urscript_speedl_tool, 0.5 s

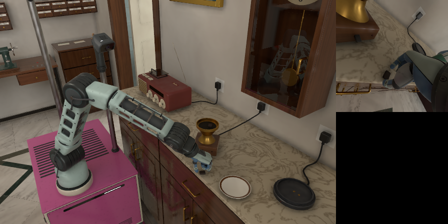R 120 733 814, 0 100 1, 100 0 8, 22, tips 12 15 104, 13 63 105, 5 36 62, -9 34 55, -18 33 50. Camera 755, -2 49 87, 100 4 0

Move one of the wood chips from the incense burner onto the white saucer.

speedl(in_tool([0.000, 0.000, 0.011, 0.00, 0.00, 0.00]), a=5)
rq_move(184)
set_thumb([0.000, 0.000, 0.000])
set_index([0.000, 0.000, 0.000])
set_middle([0.000, 0.000, 0.000])
set_ring([0.000, 0.000, 0.000])
set_little([0.000, 0.000, 0.000])
